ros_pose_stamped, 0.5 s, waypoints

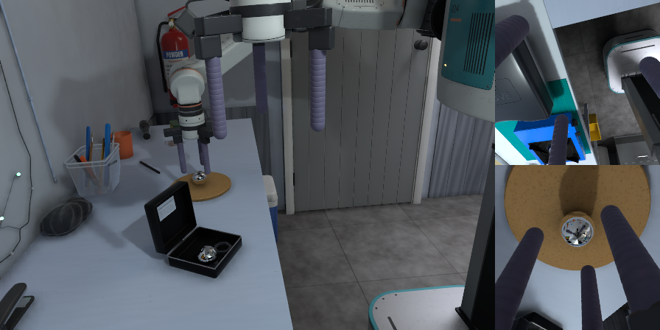R 770 -151 64, 0 0 -100, -27 -96 0, 65. L 609 367 339, 0 0 -100, 0 -100 0, 116. Camera 644 812 465, -1 -92 -39, -100 4 -7
right_pose: {position: {x: 0.7699, y: -0.1505, z: 0.0642}, orientation: {x: 0.990, y: -0.139, z: 0.001, w: 0.000}}
right_gripper: {position: 0.0647}
left_pose: {position: {x: 0.6092, y: 0.3672, z: 0.3390}, orientation: {x: 1.000, y: 0.000, z: 0.000, w: 0.000}}
left_gripper: {position: 0.1160}

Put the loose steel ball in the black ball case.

right_pose: {position: {x: 0.7697, y: -0.1506, z: 0.0404}, orientation: {x: 0.990, y: -0.142, z: -0.001, w: 0.001}}
right_gripper: {position: 0.0617}
left_pose: {position: {x: 0.6091, y: 0.3671, z: 0.3390}, orientation: {x: 1.000, y: 0.000, z: 0.000, w: 0.000}}
